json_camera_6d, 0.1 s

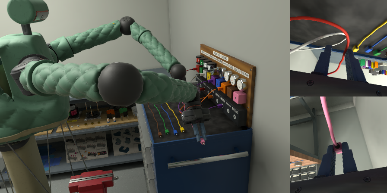R 229 171 961, 15 91 -38, 99 -13 8, 14. L 186 -48 1487, 2 42 91, -99 11 -3, 27. Camera 587, -10 -93 -37
{"right": {"position": [0.229, 0.171, 0.961], "rotation": [-0.021, 0.392, 0.920, 0.988, -0.134, 0.080], "gripper": 0.014}, "left": {"position": [0.186, -0.048, 1.487], "rotation": [0.113, 0.903, -0.415, -0.993, 0.111, -0.029], "gripper": 0.027}}

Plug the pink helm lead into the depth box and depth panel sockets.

{"right": {"position": [0.229, 0.172, 0.960], "rotation": [-0.021, 0.392, 0.920, 0.988, -0.135, 0.080], "gripper": 0.000}, "left": {"position": [0.198, -0.036, 1.454], "rotation": [0.083, 0.906, -0.415, -0.995, 0.095, 0.008], "gripper": 0.027}}
